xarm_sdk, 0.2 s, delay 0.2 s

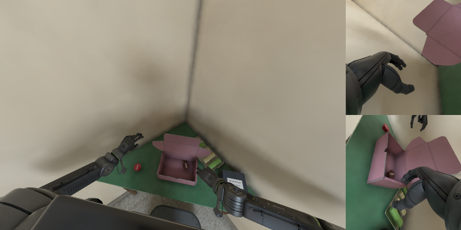R 326 -113 123, 36 -11 -93, 52 85 10, 55, tips 12 5 104, 20 73 105, 5 73 105, -8 34 55, -18 33 50. L 430 271 182, 74 -23 -64, -53 39 -75, 50, tips 13 -8 104, 20 -70 105, 6 -71 105, -8 -34 55, -18 -33 50. Base. Camera 129 15 770, 67 13 -73, 19 -98 0
right.set_servo_cartesian([325.9, -113.2, 122.9, 173.6, 20.9, 146.0])
right.set_gripper_position(584)
right.move_thumb(12.1, 5.0, 104.4)
right.move_index(20.1, 72.8, 105.3)
right.move_middle(5.5, 73.0, 105.4)
right.move_ring(-8.0, 34.0, 55.4)
right.move_little(-18.3, 33.1, 49.8)
left.set_servo_cartesian([430.1, 271.1, 181.6, -130.2, 9.7, -115.1])
left.set_gripper_position(528)
left.move_thumb(12.8, -7.8, 104.3)
left.move_index(20.1, -70.1, 105.4)
left.move_middle(5.6, -70.8, 105.3)
left.move_ring(-8.5, -33.8, 55.1)
left.move_little(-17.6, -32.6, 49.7)
base.move(0.0, 0.0, 0.0)

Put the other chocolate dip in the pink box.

right.set_servo_cartesian([283.2, -224.2, 125.2, 176.3, 16.0, 143.8])
right.set_gripper_position(579)
right.move_thumb(12.2, 4.5, 104.4)
right.move_index(20.1, 72.9, 105.3)
right.move_middle(5.4, 72.6, 105.4)
right.move_ring(-8.0, 34.1, 55.5)
right.move_little(-18.2, 33.2, 49.9)
left.set_servo_cartesian([430.3, 271.0, 181.6, -130.2, 9.6, -115.1])
left.set_gripper_position(530)
left.move_thumb(12.9, -7.9, 104.4)
left.move_index(20.1, -69.8, 105.4)
left.move_middle(5.5, -70.9, 105.3)
left.move_little(-17.4, -32.7, 49.5)
